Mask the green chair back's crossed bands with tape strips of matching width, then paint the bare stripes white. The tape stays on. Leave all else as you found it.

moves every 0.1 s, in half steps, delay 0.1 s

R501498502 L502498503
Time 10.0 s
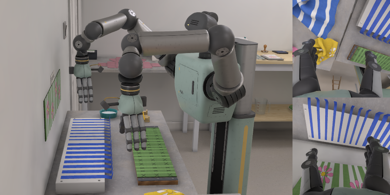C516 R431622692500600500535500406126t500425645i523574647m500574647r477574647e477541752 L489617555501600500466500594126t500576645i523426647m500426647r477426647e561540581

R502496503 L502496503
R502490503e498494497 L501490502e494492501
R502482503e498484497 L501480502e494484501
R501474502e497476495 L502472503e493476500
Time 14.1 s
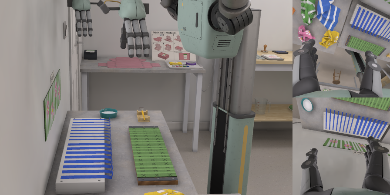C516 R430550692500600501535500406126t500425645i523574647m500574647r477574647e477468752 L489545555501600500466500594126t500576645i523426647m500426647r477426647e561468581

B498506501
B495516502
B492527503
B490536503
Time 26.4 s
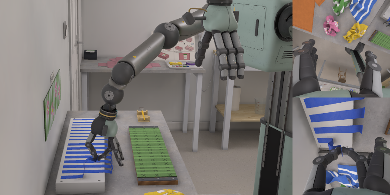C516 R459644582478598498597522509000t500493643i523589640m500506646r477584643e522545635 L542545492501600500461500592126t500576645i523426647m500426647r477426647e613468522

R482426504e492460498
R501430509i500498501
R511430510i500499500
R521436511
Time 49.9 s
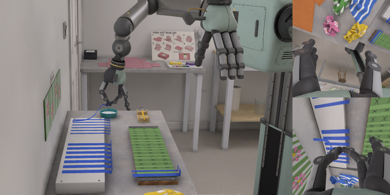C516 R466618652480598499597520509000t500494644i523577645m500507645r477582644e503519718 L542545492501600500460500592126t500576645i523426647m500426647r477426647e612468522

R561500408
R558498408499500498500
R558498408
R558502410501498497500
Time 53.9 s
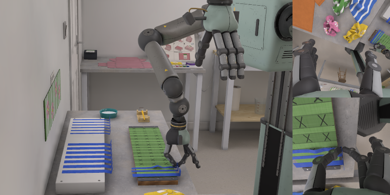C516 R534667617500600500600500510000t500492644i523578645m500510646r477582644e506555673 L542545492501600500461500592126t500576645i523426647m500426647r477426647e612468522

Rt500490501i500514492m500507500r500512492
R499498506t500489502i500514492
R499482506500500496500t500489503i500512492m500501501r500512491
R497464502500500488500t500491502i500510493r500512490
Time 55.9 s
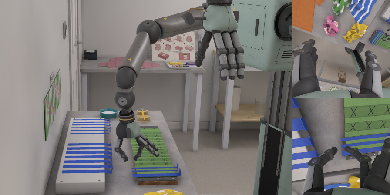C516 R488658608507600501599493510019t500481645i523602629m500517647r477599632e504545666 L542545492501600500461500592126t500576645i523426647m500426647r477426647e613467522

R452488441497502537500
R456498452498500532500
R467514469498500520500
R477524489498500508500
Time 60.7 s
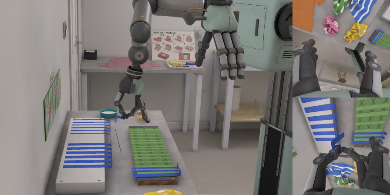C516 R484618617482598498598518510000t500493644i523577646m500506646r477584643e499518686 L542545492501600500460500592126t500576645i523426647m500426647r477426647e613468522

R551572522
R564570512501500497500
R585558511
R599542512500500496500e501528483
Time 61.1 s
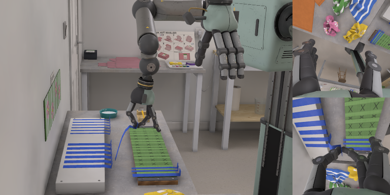C516 R496631623483599498598517510000t500493644i523577646m500506646r477584643e498526688 L542545492501600500460500592126t500576645i523426647m500426647r477426647e613468522

R602536513500500493500
R599546512501500490500
R586560510500500488500
R572574510500500488500
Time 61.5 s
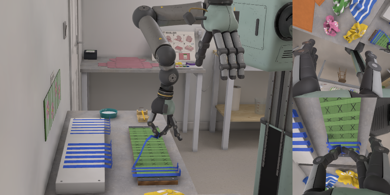C516 R518641625488599499599512510000t500493644i523577646m500506646r477584643e499534684 L543545492501600500461500592126t500576645i523426647m500426647r477426647e613467521

R555580509501500490500
R542580507501500490500
R528568504500500493500e512546493
R517552504500500493500e509530495
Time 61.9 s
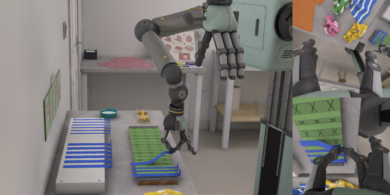C516 R531658626496600500599504510000t500493644i523577646m500506646r477584643e502548681 L542545492501600500461500592126t500576645i523426647m500426647r477426647e612467521

R508536502499500494500
R504518502
hold
R501500502500500500500
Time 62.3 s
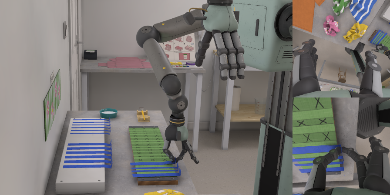C516 R533667626500600500600500510000t500493644i523577646m500506646r477584643e503553681 L542545492501600500460500592126t500576645i523426647m500426647r477426647e613468522

hold
hold
hold
hold
Rt500505498m500491496r500502499
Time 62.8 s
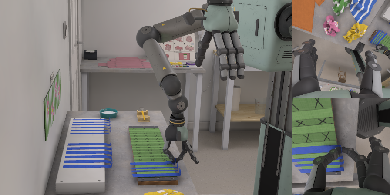C516 R533667626500600500600500510000t500493644i523577646m500506646r477584643e503553681 L542545492501600500461500592126t500576645i523426647m500426647r477426647e612468522

Rt500499500m500499500r500501500
Rm500501500
Rt500499500
R499500503m500500499r500499500
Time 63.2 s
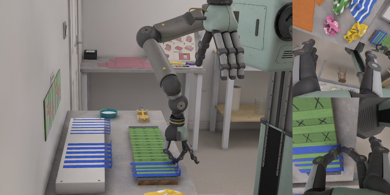C516 R533667626500600500600500510000t500492644i523577646m500508647r477585643e503553681 L542545492501600500461500592126t500576645i523426647m500426647r477426647e612468522

R498502501t500499500i500502499m500501500r500501500
R498504501t500494500i500506497m500505500r500503498
R498504501t500490501i500514492m500510500r500511493
R499504503t500488501i500518489r500512492
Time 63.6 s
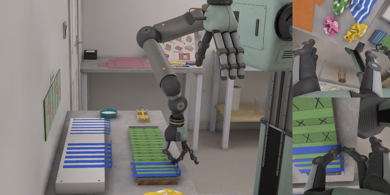C516 R533667626500600500600500510001t500491644i523579645m500510647r477585642e504553681 L542545492501600500461500592126t500576645i523426647m500426647r477426647e612468522

R499500503502500499500t500487502i500515490m500505500r500510493
R499482503501500494500t500488502i500511492m500501500r500506495
R497464502500500488500t500490502i500507494r500505496
R485458502502500480500t500499501i500505496r500505495
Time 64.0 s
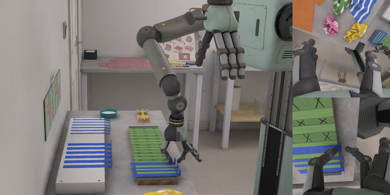C516 R533666626501600500600498510020t500480644i523597633m500518646r477597634e503552681 L543545492501600500460500592126t500576645i523426647m500426647r477426647e612468522

R471468502504500472500t500503500r500504496
R461490498503500470500r500502498
R458514497501500476500t500503500r500504496
R462530495501500486500r500504496
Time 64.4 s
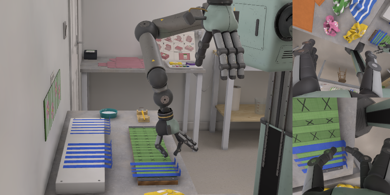C516 R527660626520598502598480509021t500479645i523602629m500517646r477599633e502548685 L543545492501600500461500592126t500576645i523426647m500426647r477426647e612468522

R460534496
R443524495
R423506493
R412500495
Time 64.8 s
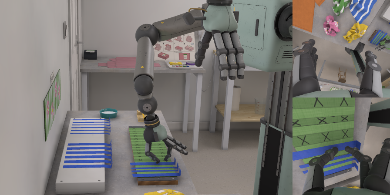C516 R517666624527596503596473509016t500484644i523602629m500517646r477599633e503551681 L542545492501600500461500592126t500576645i523426647m500426647r477426647e613468522

R407496494499500503500t500496501r500504496
R413478492499500510500e498476471
R424460491497498518500t500497501
R433452475496500528500t500499500r500504496
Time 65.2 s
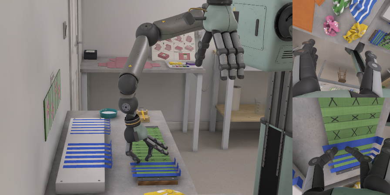C516 R498665623524597503597476509018t500481645i523602629m500517646r477598633e503548676 L542545492501600500461500592126t500576645i523426647m500426647r477426647e613468522

R442456463496500535500
R448466450497500537500
R448476443498502539500
R452488445497502537500r500504496
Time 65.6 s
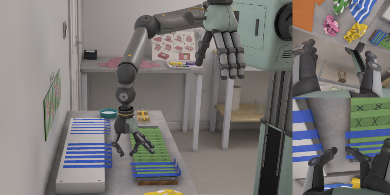C516 R484656614500600500599500510019t500481645i523602629m500517646r477598633e502541673 L543545492501600500461500592126t500576645i523426647m500426647r477426647e613467521

R455496453497500533500r500506494
R467514473498500520500
R478526490r500504496
R488518500r500504496
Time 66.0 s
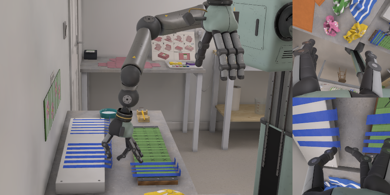C516 R474656604479598499597521509019t500481645i523602629m500517646r477599633e504542664 L542545492501600500461500592126t500576645i523426647m500426647r477426647e613467522

R497506502
Rr500504496
hold
hold
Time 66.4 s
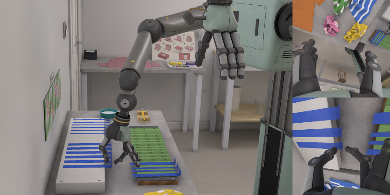C516 R472659604478598499597522509019t500481645i523602629m500517646r477598633e505544663 L542545492501600500461500592126t500576645i523426647m500426647r477426647e613467522

hold
Rr500504496
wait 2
R500508504t500503500m500497500
R499518506t500505500m500495500r500505496
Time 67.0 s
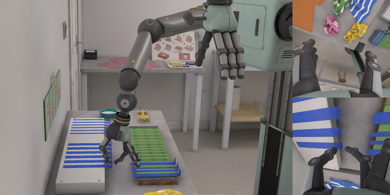C516 R472659604478598498597522509019t500481645i523602629m500517646r477598633e505544663 L542545492501600500460500592126t500576645i523426647m500426647r477426647e613467521

R499514506
Rt500505500m500495500
Rt500505500m500495500
Rm500495500
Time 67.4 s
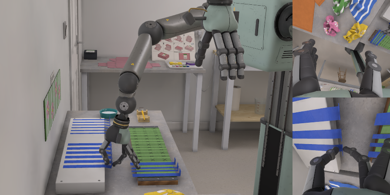C516 R471661604478598498597522509008t500486645i523602629m500512647r477601630e506546662 L542545492501600500461500592126t500576645i523426647m500426647r477426647e613467521

Rt500505500m500495500
R501498502t500505500m500501500
Rm500501499
Rt500501500m500496499
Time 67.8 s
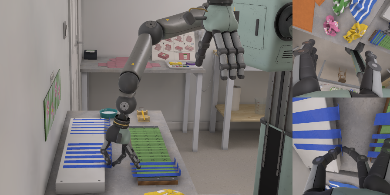C516 R471661604478598498597522509001t500491645i523602629m500510647r477602630e506546662 L543545492501600500461500592126t500576645i523426647m500426647r477426647e613467522

Rt500503498i500498502m500489496r500499500
R499496503t500507496i500494505m500483493r500497503
R491482501t500510494m500480490r500494505
R479464501i500494505r500493505
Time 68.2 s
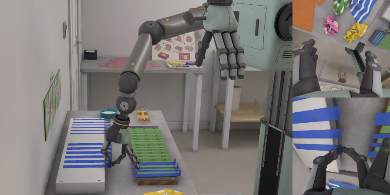C516 R471661604478598499597522509000t500493644i523599632m500507646r477598633e506546662 L542545492501600500461500592126t500576645i523426647m500426647r477426647e613467522

R464448499498500501500i500494505r500493505
R451438497t500509496i500494505m500482491r500493505
R443430495i500494504r500493504e500458481
R436422495r500494504e502460473
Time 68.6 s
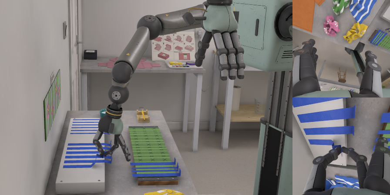C516 R463650603478598498597522509000t500493643i523592638m500506646r477590639e505540663 L542545492501600500461500592126t500576645i523426647m500426647r477426647e613467522

R443422495i500497502r500495503
R460428499i500496503r500496502
R479428501
R498430504i500499501r500498501
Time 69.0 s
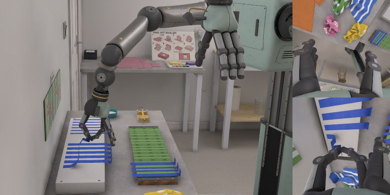C516 R451634602478598498597522509000t500493644i523588641m500506646r477583643e504531660 L542545492501600500461500592126t500576645i523426647m500426647r477426647e613468522

R509430504i500502499r500497501
R516436507
R533454512
R549474519r500497501
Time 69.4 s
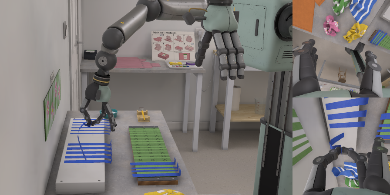C516 R454620602478597498597522509000t500493644i523588641m500506646r477580644e503522664 L542545492501600500461500592126t500576645i523426647m500426647r477426647e613468522

R554488535
R554494546501500497500
R554500554
R555500551500500496500e493490546
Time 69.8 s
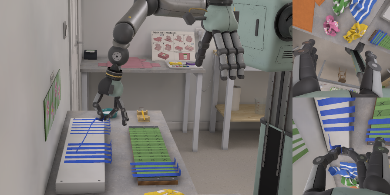C516 R465618609479598498597521509000t500493644i523589640m500506646r477578645e500518675 L542545492501600500461500592126t500576645i523426647m500426647r477426647e613468522

R555498551
R553498552501500497500
R553500552501500497500
R552500550501500497500
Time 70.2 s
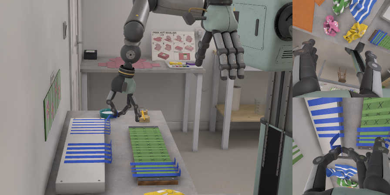C516 R476618620480598498598520509000t500493644i523589640m500506646r477578645e499515687 L542545492501600500461500592126t500576645i523426647m500426647r477426647e613468522

R553506547501500494500
R552518543
R550548532
R550572521e497538495
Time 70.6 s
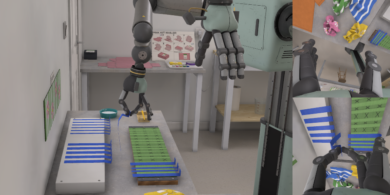C516 R488621630482598498598518510000t500493644i523589640m500506646r477578645e499516696 L542545492501600500461500592126t500576645i523426647m500426647r477426647e613468522

R566572516501500497500
R585556511
R596542511500500496500
R602536513500500493500
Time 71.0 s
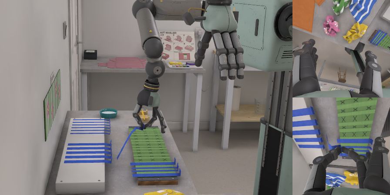C516 R503635633484599499598516510000t500493644i523589640m500506646r477578645e498525695 L542545492501600500461500592126t500576645i523426647m500426647r477426647e612468522

R597546513501500490500
R589560511500500488500e505548474
R574574509500500488500
R558582507500500488500
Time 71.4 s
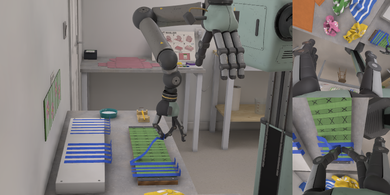C516 R524647635491600499599509510000t500493644i523589640m500506646r477578645e499534691 L543545492500600500461500592126t500576645i523426647m500426647r477426647e613468522

R541576505501500490500
R526566505500500493500
R517554504500500493500
R509538504
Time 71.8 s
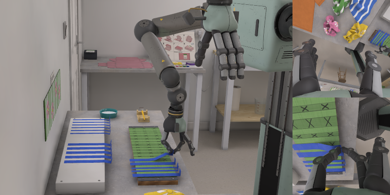C516 R531663635498600500600502510000t500493644i523589640m500506646r477578645e501547688 L542545492501600500461500592126t500576645i523426647m500426647r477426647e612468522

R502518503499500498500
R501506502499500498500
hold
hold
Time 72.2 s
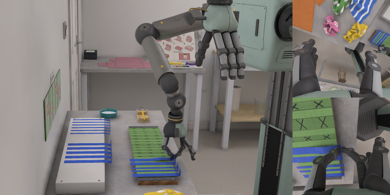C516 R532667636500600500600500510000t500493644i523589640m500506646r477578645e502551688 L542545492501600500460500592126t500576645i523426647m500426647r477426647e612468522

hold
hold
hold
Rt500505498m500491496
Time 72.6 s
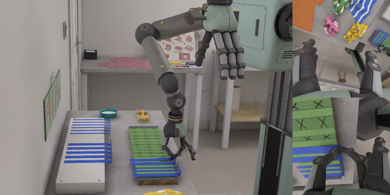C516 R532667636500600500600500510000t500493644i523589640m500506646r477578645e502551688 L542545492501600500461500592126t500576645i523426647m500426647r477426647e612468522

Rt500499500m500499500
Rm500501500
Rt500499500
R499500503m500500499
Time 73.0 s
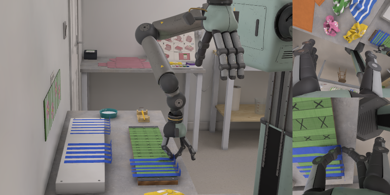C516 R532667636500600500600500510000t500491644i523589640m500508646r477578645e502551688 L542545492501600500461500592126t500576645i523426647m500426647r477426647e612468522

R499502503t500499500m500501500
R499504503t500495500i500501499m500505500r500502499
R499506503t500490500i500507495m500509500r500512494
Rt500489501i500508494r500517491
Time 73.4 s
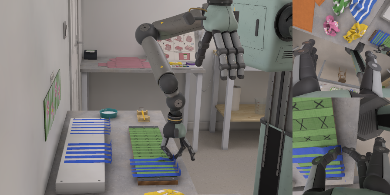C516 R532667636500600500600500510003t500490643i523589640m500511646r477579644e502551688 L542545492501600500461500592126t500576645i523426647m500426647r477426647e612468522

R499498503t500487502i500508494r500516490
R499482503500500496500t500488502i500505496r500512491
R497466502503500489500t500490502r500509493
R487458501502498480500t500499501i500504496e491464512
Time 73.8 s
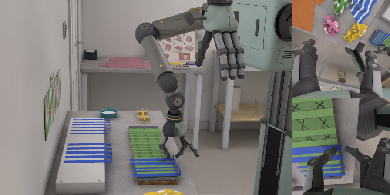C516 R532665636503600500600497510021t500478644i523598634m500517646r477597633e502550689 L542545492501600500460500592126t500576645i523426647m500426647r477426647e612468522

R474466500502500473500t500503500i500504496r500503497
R463486497503500470500t500505500r500501499
R460510496501500476500i500502498r500501499
R464528499501500486500r500504497
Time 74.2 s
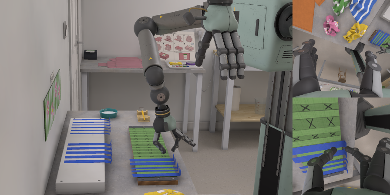C516 R526660635522598503597478510020t500480645i523598633m500517646r477600632e500544692 L543545492501600500461500592126t500576645i523426647m500426647r477426647e612468522

R468538498r500503497
R450526495i500506495
R428508493
R411500493
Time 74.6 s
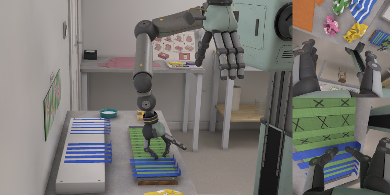C516 R516666634526597503596474510016t500483644i523599633m500517646r477603629e501547689 L542545492501600500461500592126t500576645i523426647m500426647r477426647e613468522

R411498493t500497501
R417486495499500506500
R422472499498500513500t500497501
R434460522498500520500t500499500e490460518
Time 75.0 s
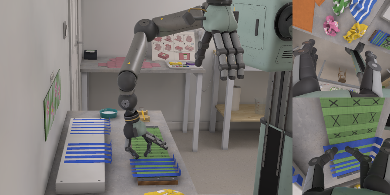C516 R497665632524597502597476510018t500481645i523603629m500517646r477603629e501546684 L542545492501600500461500592126t500576645i523426647m500426647r477426647e613468522

R443456549499500524500
R455468575498500523500
R460482595498500520500
R465490599497500518500
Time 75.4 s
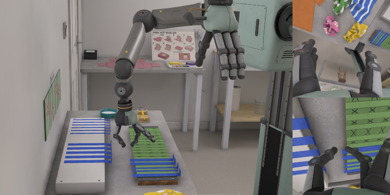C516 R484657644507600501599492510019t500481645i523603629m500517646r477603629e499537694 L543545492501600500461500592126t500576645i523426647m500426647r477426647e613467521

R463490600497500518500e516496598
R465490599499500517500
R465490599500502519500e527498589
R464488597498502520500e533502588
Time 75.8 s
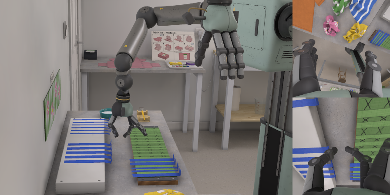C516 R476655666494600500599506510019t500481645i523603629m500517646r477603629e502535716 L542545492501600500460500592126t500576645i523426647m500426647r477426647e613468522

R466490598499500517500
R465496592499500517500
R464506579499500517500
R470520547
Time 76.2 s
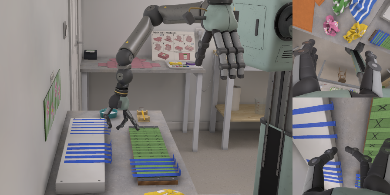C516 R467654686481598499598519509019t500481645i523603629m500517646r477603629e510534734 L542545492501600500460500592126t500576645i523426647m500426647r477426647e613468522

R480528517
R491518501
R499504498
R503498501
